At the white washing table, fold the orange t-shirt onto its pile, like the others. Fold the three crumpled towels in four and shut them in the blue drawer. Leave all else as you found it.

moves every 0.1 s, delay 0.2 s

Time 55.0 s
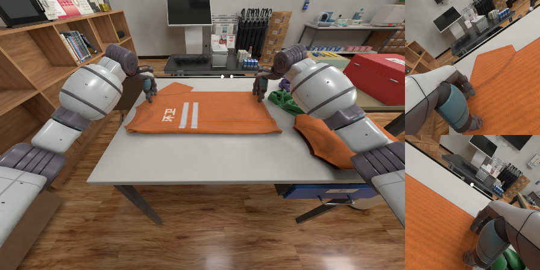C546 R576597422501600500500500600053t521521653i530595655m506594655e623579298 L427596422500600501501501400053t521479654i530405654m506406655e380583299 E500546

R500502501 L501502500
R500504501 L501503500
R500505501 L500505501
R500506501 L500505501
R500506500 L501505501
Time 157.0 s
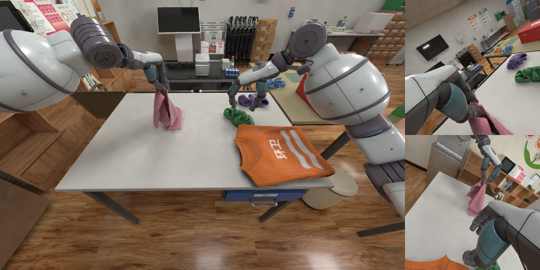C546 R540577368497600501405497532053t521522653i529594654m506595655e631583292 L455565387512595529463531412001t519456654i529435656m506433654e348545283 E500546

R492501513500497500500 L496518478499503501500
R492502512500497500500 L496517479499503500500
R492502513 L496519478498503500500
R492501514500498499500 L496518478499503500500
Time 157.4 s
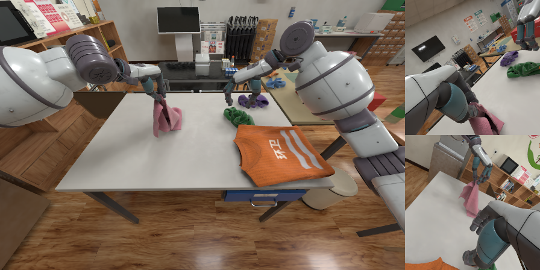C546 R536578374497600501404497529053t521522653i529594654m506595655e626582297 L454572378512595527459530414001t519456654i529435656m506433654e344547276 E500546

R491501514500498499500 L496517478499503500500
R491502513500497499500 L496518478499503500500
R492503514 L496518478499504500500
R492503515501498500500 L497518477499504501500
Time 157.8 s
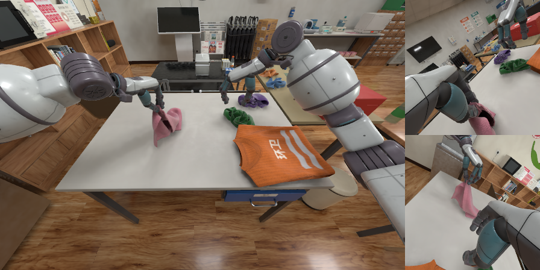C546 R533578379498600500404498526053t521522653i529594654m506595655e621582302 L452580369513596526456529415001t519456654i529435656m506433654e340548268 E500546

R492503515501498500500 L496517477499503501500
R491503514500497499500 L497517477499503500500
R491503515500498499500 L496518478498503500500
R491503515500498499500 L496517478498503500500e492496482
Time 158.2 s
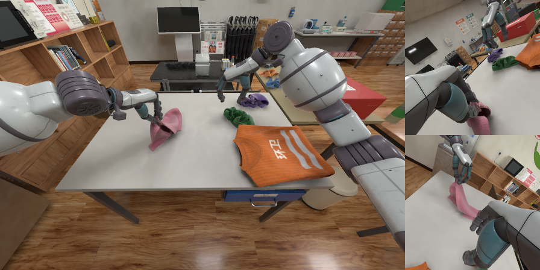C546 R530580385499600500403499523053t521522653i529594654m506595655e616581306 L451587360513596525452528417001t519456654i529435656m506433654e336549261 E500546

R491503516500498500500 L496517478499503500500
R492503515500497500500 L497516477499503500500
R492503514 L497516479499503500500
R493503512501498499500 L497513482499503500500
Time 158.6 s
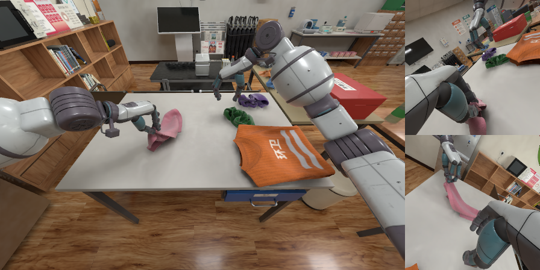C546 R526581391499600499402499520053t521522653i529594654m506595655e610579310 L449594351514596523448527419001t519456654i529435656m506434654e333549253 E500546

R494502509 L498510486
R496501507 L499507490
R499501504 L499504495500501500500
hold
